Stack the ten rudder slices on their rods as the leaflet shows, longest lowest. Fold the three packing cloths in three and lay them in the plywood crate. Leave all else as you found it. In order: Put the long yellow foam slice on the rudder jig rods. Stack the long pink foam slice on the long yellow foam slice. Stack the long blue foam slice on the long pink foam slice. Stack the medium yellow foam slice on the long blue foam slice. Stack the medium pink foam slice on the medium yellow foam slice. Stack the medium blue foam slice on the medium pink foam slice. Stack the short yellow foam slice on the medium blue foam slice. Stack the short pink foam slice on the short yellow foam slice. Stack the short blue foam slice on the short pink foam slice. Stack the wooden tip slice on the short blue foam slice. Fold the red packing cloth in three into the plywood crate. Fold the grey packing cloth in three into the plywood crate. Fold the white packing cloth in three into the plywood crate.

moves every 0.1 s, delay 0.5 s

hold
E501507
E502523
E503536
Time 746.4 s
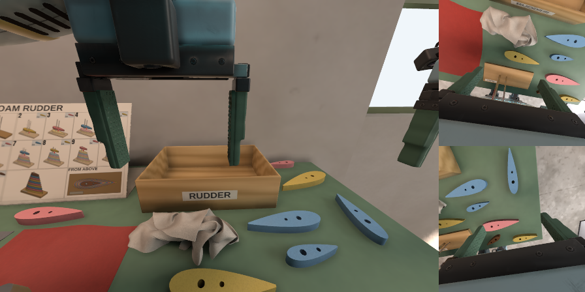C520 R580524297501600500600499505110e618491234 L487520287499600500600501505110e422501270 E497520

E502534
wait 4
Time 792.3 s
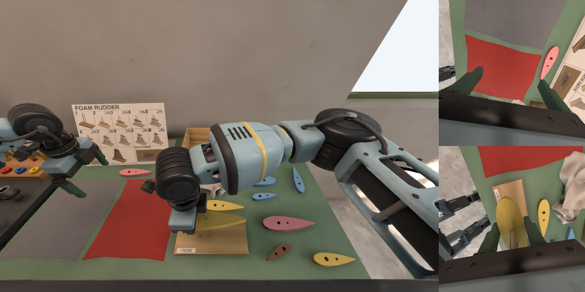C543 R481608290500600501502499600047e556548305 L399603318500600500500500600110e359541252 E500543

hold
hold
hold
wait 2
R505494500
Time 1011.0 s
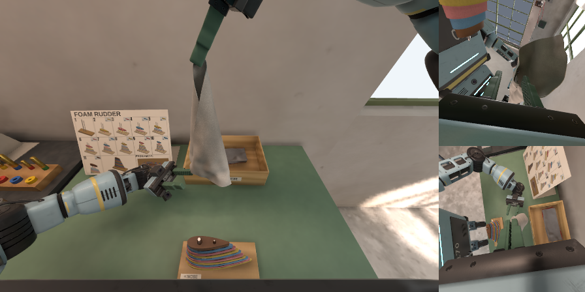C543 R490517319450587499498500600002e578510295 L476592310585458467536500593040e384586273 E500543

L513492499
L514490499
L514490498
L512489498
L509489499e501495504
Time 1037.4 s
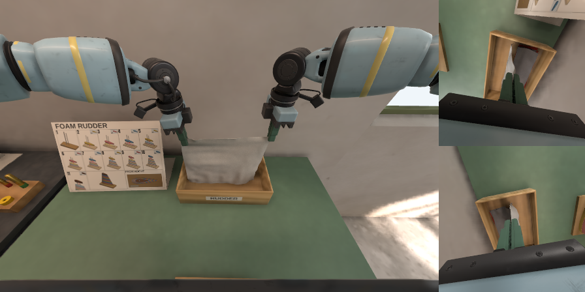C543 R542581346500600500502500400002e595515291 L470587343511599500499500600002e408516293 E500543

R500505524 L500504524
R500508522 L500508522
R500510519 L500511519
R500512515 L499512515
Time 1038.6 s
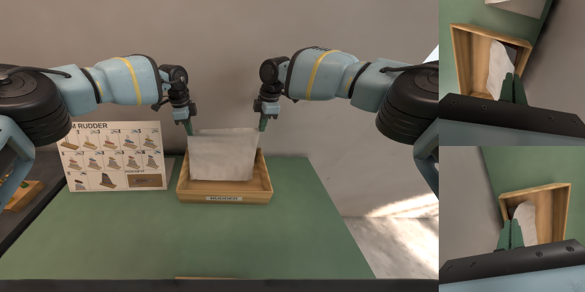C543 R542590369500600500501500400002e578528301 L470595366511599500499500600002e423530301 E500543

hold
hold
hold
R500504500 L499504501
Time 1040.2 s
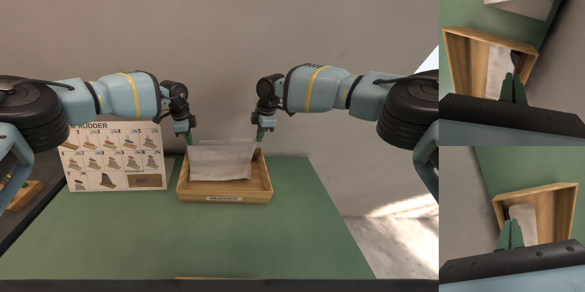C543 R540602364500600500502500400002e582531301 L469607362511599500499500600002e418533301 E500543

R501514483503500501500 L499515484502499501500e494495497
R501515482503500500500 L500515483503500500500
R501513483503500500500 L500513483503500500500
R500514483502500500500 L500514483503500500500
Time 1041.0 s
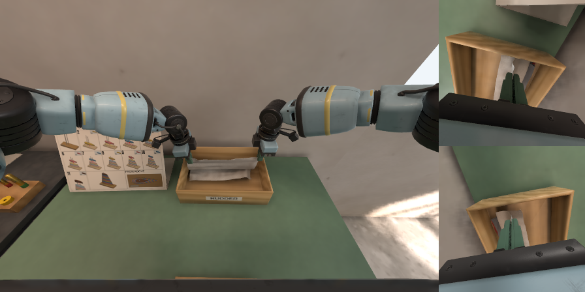C543 R541615350500600509502509400002e593529297 L469621347511599509499491600002e410531298 E500543

R500511486502500500500e510512497 L500512486502500501500e492512499
R500508489502500500500 L500509490502500500500e494509499
R500505494 L499505494
R501503497
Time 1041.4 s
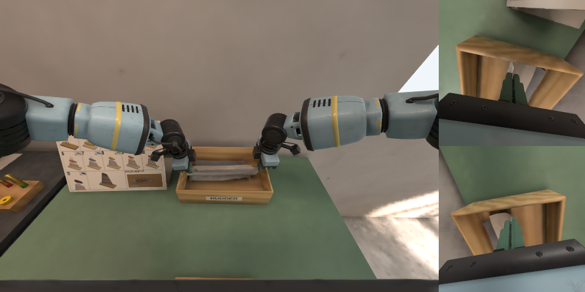C543 R541621342500599513502513401002e597532295 L469627340511598513498487599002e406533298 E500543

R501501499 L500501499
hold
hold
hold
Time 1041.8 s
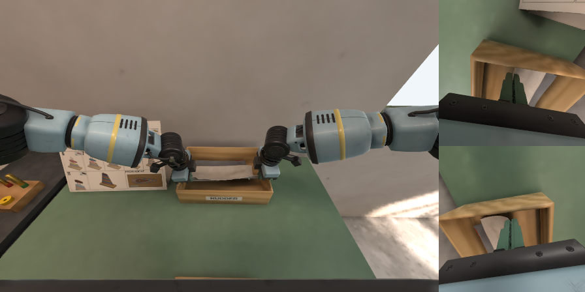C543 R541625337500599517502517401002e600535295 L469631335511598517499483599002e404537297 E500543

hold
R500498502 L500498502499500500500
R499496504498500500500 L499496504498500500500
R499493508496500500500 L499494506496500500500
R499491510495500500500 L499493509495500500500
R499491513495500500500 L499492511495500500500
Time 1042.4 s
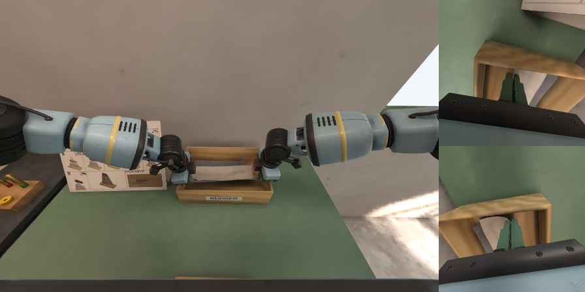C543 R541626337500599516502516401002e600535295 L469631334511598517499483599002e404537297 E500543

R499493514494500499500 L499493513494500500500
R499496516494500499500 L499495514494500500500
R500499517495500500500 L500498515495500500500
R500501517495500500500 L500500515496500500500
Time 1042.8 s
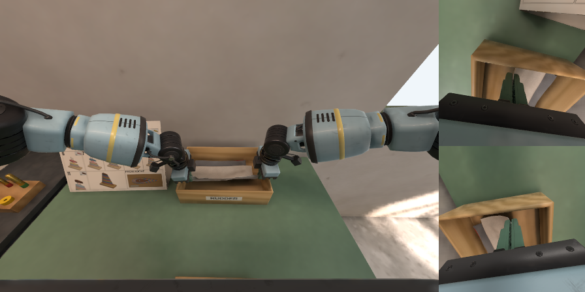C543 R541623339499599513502513401002e599535295 L469629336511599513498487599002e404537297 E500543

R500502517495500500500 L500501515496500500500
R499506516496500500500 L499503514495500500500
R500508515496500499500 L500505514495500500500
R500510515496500499500 L500507514496500500500
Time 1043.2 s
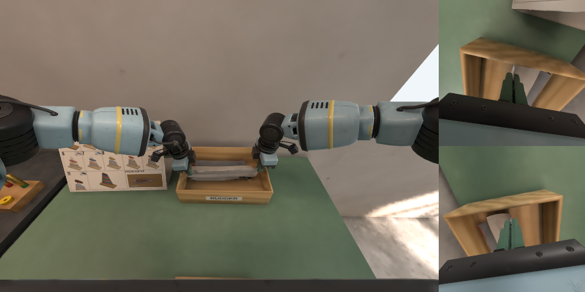C543 R540621346500600504502504400002e594537298 L469627342511599504498496600002e407539299 E500543

R500510515497500500500 L500508513496500500500
R500512513497500500500 L499510512496500500500
R500513511497500500500 L500511511497500500500
R500513509 L500512509498500501500
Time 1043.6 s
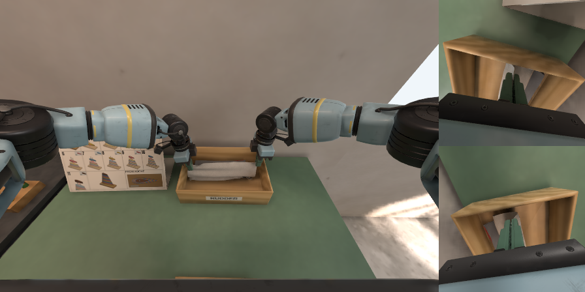C543 R540623352500600497502497400002e588542301 L469627348511599497499503600002e412544301 E500543

R499512508498500500500 L500511507
R500509506 L500508505499500500500
R500506503 L499506503
R500503502 L500502502
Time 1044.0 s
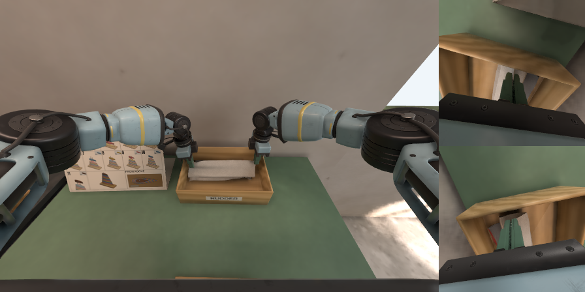C543 R540627358500600491502491400002e580549303 L468631354512599491499509600002e418550303 E500543

hold
hold
hold
hold
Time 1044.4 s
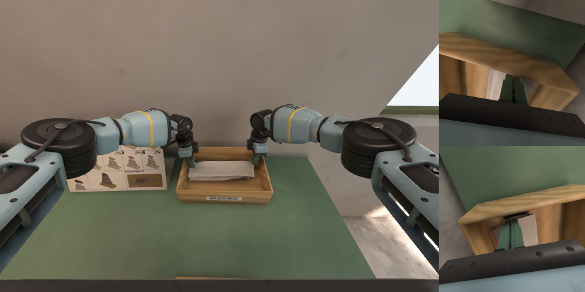C543 R540632361500599488502488401002e576553304 L468636357511599489499512599002e422554303 E500543

hold
R500500500499500500522 L500500500499500500522
hold
hold
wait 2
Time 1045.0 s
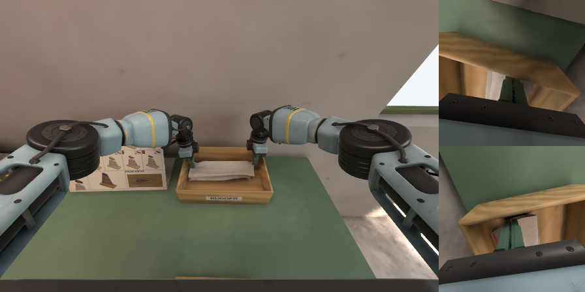C543 R540632361500599488502488401002e575553304 L469636357511599489499512599002e423554303 E500543

hold
R500494501 L500494501
R500487501e501489501 L500487501
R501477502 L500477502
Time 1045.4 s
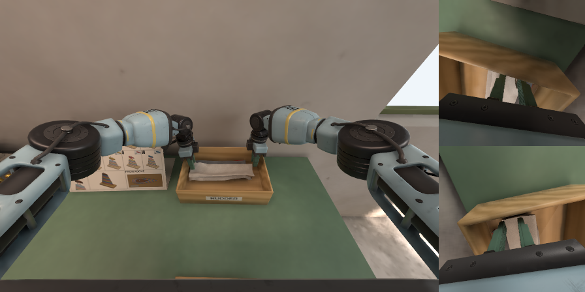C543 R540632361500599487502487401024e575554304 L469636357511599488499512599024e423554303 E500543

R500471501501500500500 L501470501
R501468495502497500500 L500466497501500501500
R503469487502494500500 L499466490502500502500e486470496
R505471480503492501500 L498467483503500503500
R504472476503490501500 L498469479504500504500
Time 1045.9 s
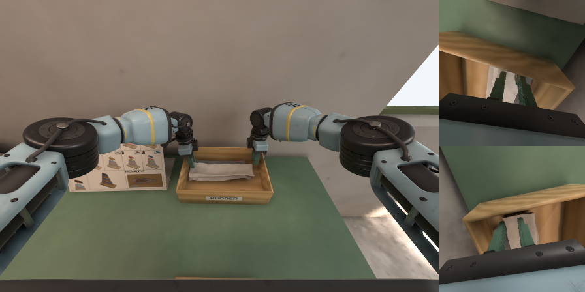C543 R540627362500599488502488401024e575550304 L469630357511599488499512599024e422551303 E500543

R504474475503489501500e528476487 L496471477504500504500
R504475476504490500500e525476486 L496471478504500504500
R505476477503491500500e523479486 L497473479503500504500
R504479480502492501500e519485488 L498476481503500504500
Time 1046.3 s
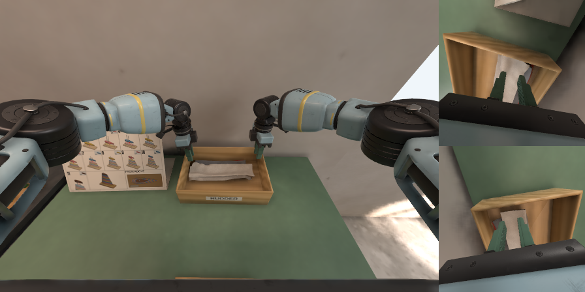C543 R541614357500600492510492401024e585540301 L468616354509599491498509600024e417539302 E500543

R503485485502494501500 L498483486
R501489491502496500500 L499488492501500501500
R501497496500498500500 L499496496
hold
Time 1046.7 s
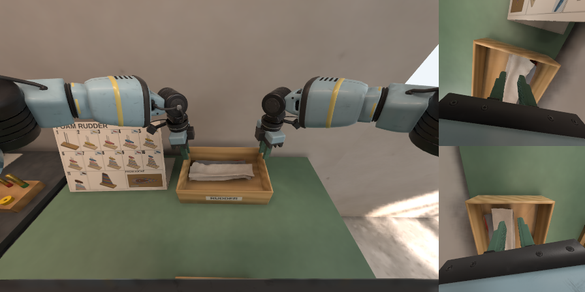C543 R543603347501600498525498403024e596530296 L467604344503600498498502600024e409527298 E500543

R500500500 L500500500
hold
hold
hold
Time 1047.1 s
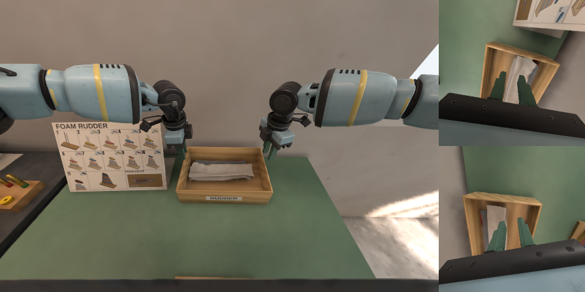C543 R544598343500600500531500405024e600527293 L466598340500600500498500600024e407523295 E500543

R502498494500497500540 L498498494500503500540
R506494487500494500540 L495494486500507500540
R510489476500490500540 L491489476500511500540
R513486468500486500540 L488486468500514500540
R515484463500483500540e526489478 L486484463500516500540
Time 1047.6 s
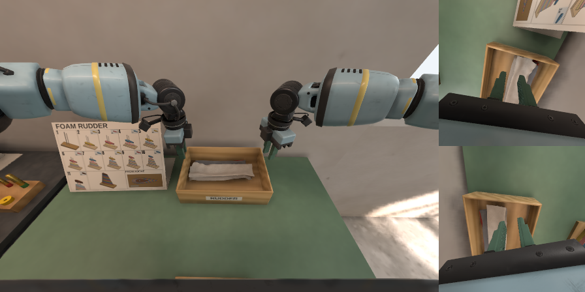C543 R544598342500600500531500405024e600527293 L466598340500600500498500600024e407523295 E500543

R516484462499483500500e514491487 L486483462500517501533e475488480
R515484464499484500500 L486485463500516501500e477489480
R514485468500485501500 L488486467499515500500e481491482
R510489476500489500500 L491490476499511500500e485494486
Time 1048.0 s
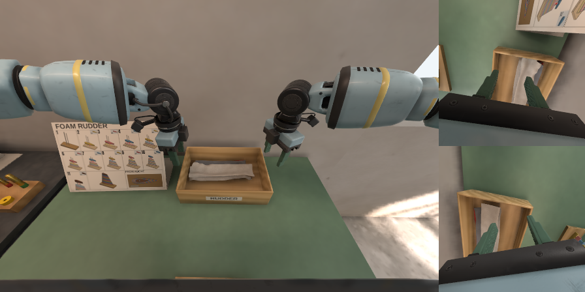C543 R548594333500600500544500410074e608525287 L463594331500600500513500599067e400520291 E500543

R506496484499493499500e510503491 L494495485499507500500e491499492
R503498493 L497498494e497500497
L499499498e499500499
Le499499499
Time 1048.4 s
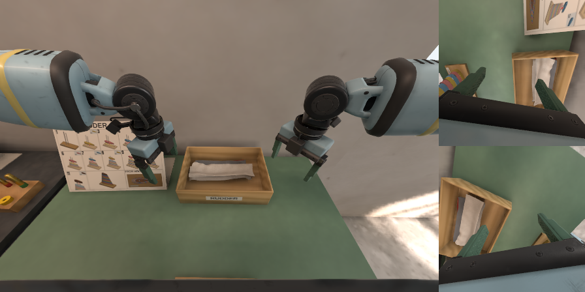C543 R554587318500600501565501424099e619521277 L457587316500600501536499593100e389516282 E500543

hold
hold
hold
hold
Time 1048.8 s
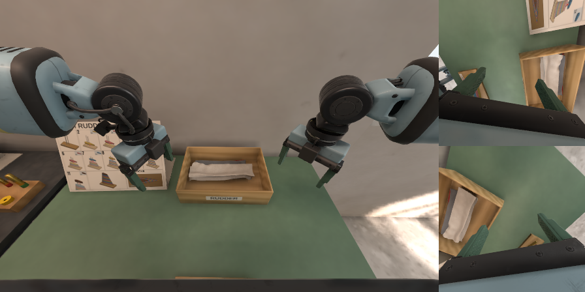C543 R556586314500600500569500428099e621521275 L456586311500600500542500591100e387515280 E500543

hold
hold
hold
hold
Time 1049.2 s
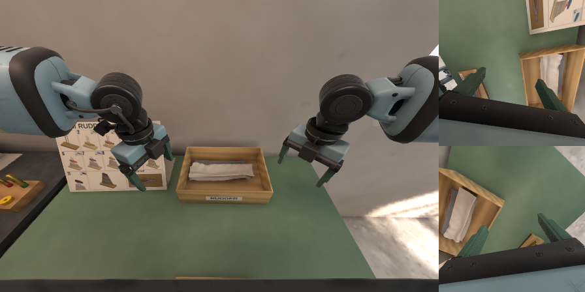C543 R556586314501600500569500428099e621521275 L455586311500600500542500591100e387515280 E500543

hold
hold
hold
hold
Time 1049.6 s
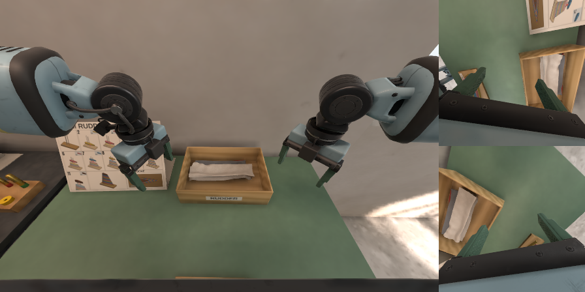C543 R556586314501600500569500428099e621521275 L455586311500600500542500591100e387515280 E500543

hold
hold
hold
hold
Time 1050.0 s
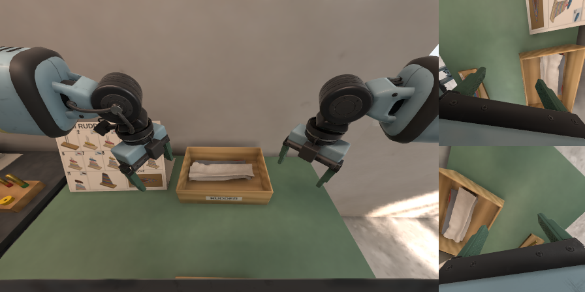C543 R556586314500600500569500428099e621521275 L455586311500600500542500591100e387515280 E500543

done
